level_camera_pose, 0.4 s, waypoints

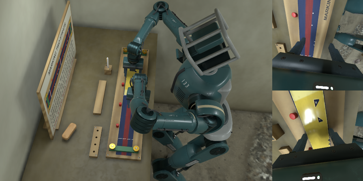R 50 1421 1250, 0 100 0, 100 0 -8, 71. L 74 1351 974, 0 100 0, 99 0 -16, 76. Base. Camera 2262, 4 78 62, 100 -5 0
R512855563500600500600500492071 L518838493500600500599500484076 B500500500

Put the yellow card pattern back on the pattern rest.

R508846555500600500600500492067
